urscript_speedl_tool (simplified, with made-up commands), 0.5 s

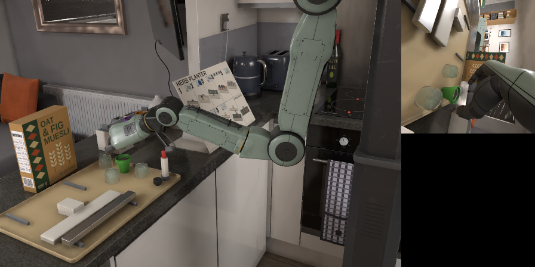R -275 505 1163, -27 64 72, -94 0 -35, 46, tips 20 12 149, 19 101 150, 8 53 90, -13 48 80. Base. Camera 603, -1 37 93, 100 4 0

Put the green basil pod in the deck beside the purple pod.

speedl(in_tool([0.015, 0.002, 0.043, 0.00, 0.00, 0.00]), a=5)
rq_move(153)
set_thumb([0.000, 0.000, 0.000])
set_index([0.000, 0.000, 0.000])
set_middle([0.000, 0.000, 0.000])
set_ring([0.000, 0.000, 0.000])
set_base([0.000, 0.000, 0.000])
